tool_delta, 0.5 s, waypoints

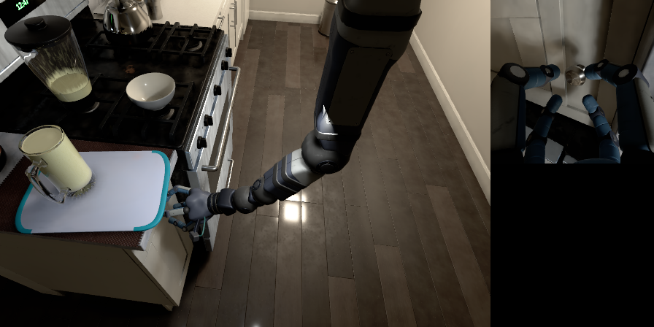R -211 728 394, -89 44 12, -21 -63 75, 48, tips 0 -32 146, 32 0 147, 0 32 147, -32 0 147. Base. Camera 774, 1 79 62, 100 -2 0

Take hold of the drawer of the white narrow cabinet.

R506504528498502499485t500509500i492500500m500492500r508500500 B500500500
